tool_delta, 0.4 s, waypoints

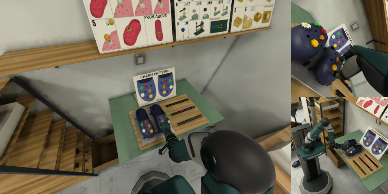R 144 694 290, 16 86 49, -28 -44 85, 16, tips 15 25 125, 16 68 125, 6 43 74. Base. Head 70 50. Camera 1618, 0 77 64, 100 0 0

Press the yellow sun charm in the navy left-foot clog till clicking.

R499501497500500500501t500501500i499500500m500500500 B500500500
